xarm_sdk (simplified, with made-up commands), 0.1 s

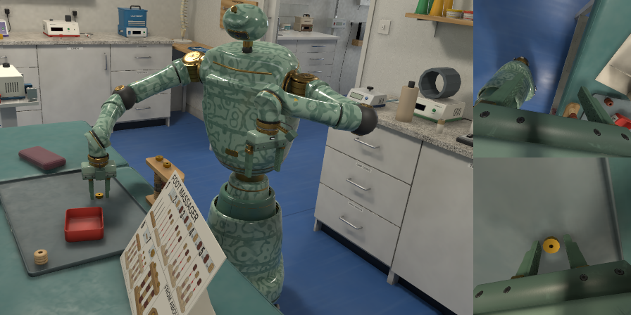R 590 -259 715, -1 -1 -100, -83 56 0, 40. L 468 308 946, 0 0 -100, 92 -39 0, 95. Base. Camera 1546 873 1463, -79 -48 -37, -55 83 8
right.set_servo_cartesian([590.2, -259.1, 715.0, -179.9, -0.9, -124.1])
right.set_gripper_position(308)
left.set_servo_cartesian([468.4, 307.8, 946.4, -179.9, 0.1, 67.1])
left.set_gripper_position(734)
base.move(0.0, 0.0, 0.0)

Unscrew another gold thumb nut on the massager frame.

right.set_servo_cartesian([589.8, -253.7, 737.0, -179.7, -0.5, -126.9])
left.set_servo_cartesian([468.3, 307.9, 946.5, -179.9, 0.1, 67.1])
